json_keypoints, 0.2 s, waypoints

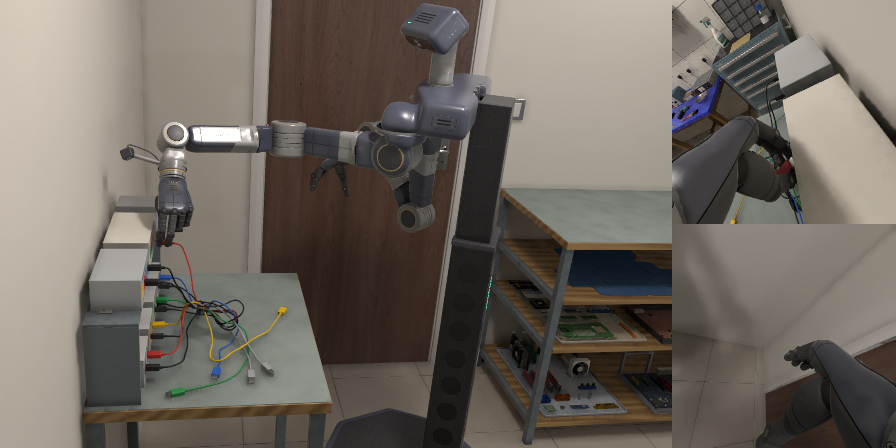R 390 -279 134, 0 0 -100, 100 0 0, 96, tips 15 -12 123, 21 106 124, 4 106 125, -13 107 122, -28 104 102. L 544 497 216, 10 7 -99, 63 -78 0, 13, tips 15 -33 125, 24 -62 125, 6 -60 125, -10 -42 58, -22 -41 52. Base. Camera -224 1760 834, 26 -90 -36, -95 -30 8
{"right": {"points": [389.8, -279.1, 253.5, 331.9, -278.9, 133.5, 447.9, -278.9, 133.6], "thumb": [14.9, -12.0, 123.1], "index": [21.1, 105.7, 124.2], "middle": [4.0, 106.3, 125.3], "ring": [-12.5, 106.7, 121.6], "little": [-28.2, 104.4, 102.2]}, "left": {"points": [531.8, 487.6, 335.4, 554.1, 483.6, 216.4, 533.3, 509.4, 216.2], "thumb": [14.8, -33.0, 124.6], "index": [23.6, -62.0, 125.4], "middle": [6.3, -60.5, 125.5], "ring": [-10.4, -42.1, 57.7], "little": [-21.6, -41.0, 52.4]}, "base": [0.0, 0.0, 0.000]}

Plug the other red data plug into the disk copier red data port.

{"right": {"points": [389.9, -279.2, 253.5, 331.9, -279.1, 133.5, 447.9, -279.0, 133.6]}, "left": {"points": [527.2, 485.7, 335.8, 545.2, 486.7, 216.7, 532.5, 502.5, 216.7], "thumb": [15.2, -37.9, 123.3], "index": [23.6, -60.9, 125.3], "middle": [6.0, -57.6, 124.5], "ring": [-10.5, -42.0, 59.0], "little": [-20.7, -40.3, 53.6]}, "base": [-0.2, -0.1, 0.001]}
